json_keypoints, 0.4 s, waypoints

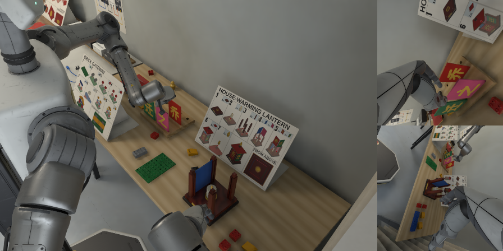R 289 -432 333, 42 -31 -85, 37 92 -15, 104, tips 9 -10 133, 25 112 135, 7 113 135, -11 113 131. L 542 307 177, -9 56 -82, -99 -16 0, 14, tips 15 -30 134, 16 -72 135, 6 -47 80, -11 -44 71. Base. Camera 61 -699 1031, 40 63 -67, 85 -53 1
{"right": {"points": [238.8, -394.4, 435.5, 266.0, -488.3, 342.3, 311.9, -374.9, 323.7], "thumb": [8.8, -10.0, 133.1], "index": [24.9, 112.3, 134.9], "middle": [6.5, 112.7, 135.3], "ring": [-11.4, 113.1, 131.3]}, "left": {"points": [553.7, 239.0, 275.9, 525.9, 303.9, 177.5, 559.0, 309.3, 177.4], "thumb": [15.2, -29.7, 133.7], "index": [16.2, -71.6, 135.3], "middle": [6.4, -47.3, 80.0], "ring": [-10.8, -43.6, 71.4]}, "base": [0.0, 0.0, 0.000]}

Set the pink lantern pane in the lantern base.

{"right": {"points": [238.6, -394.2, 435.5, 265.8, -488.1, 342.4, 311.7, -374.8, 323.6], "thumb": [8.8, -9.9, 133.1], "index": [24.9, 112.2, 134.9]}, "left": {"points": [553.2, 238.0, 239.5, 525.9, 303.8, 141.5, 559.0, 309.1, 141.5], "thumb": [15.1, -29.7, 133.7], "index": [16.0, -71.2, 135.2], "middle": [6.2, -47.4, 80.3], "ring": [-10.8, -43.3, 70.7]}}
